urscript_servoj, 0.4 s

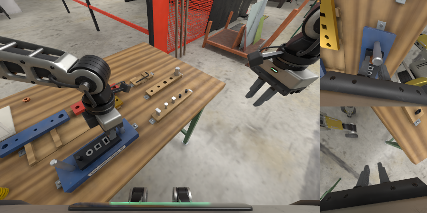R joints 127 69 -123 121 -78 85 -56, 360 -292 1012, 0 0 -100, 97 24 0, 24. L joints 105 43 -114 132 -84 81 40, 284 162 933, -12 13 -98, -72 -69 0, 23. Torso joints 419. Base. Head 0 52. Camera 115 0 1285, 62 0 -79, 0 -100 0
servoj([2.2246, 1.1998, -2.1482, 2.1185, -1.3584, 1.4903, -0.9741]) # right
rq_move(198) # right
servoj([1.8281, 0.7418, -1.9820, 2.3033, -1.4721, 1.4055, 0.6936]) # left
rq_move(201) # left
set_torso([0.419])
set_base([0.000, 0.000, 0.0000])
set_head([0.0011, 0.9075])

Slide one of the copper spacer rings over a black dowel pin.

servoj([1.7963, 0.7352, -2.0027, 2.2965, -1.5150, 1.3857, 0.7009]) # left
rq_move(255) # left
set_base([0.000, 0.000, 0.0004])
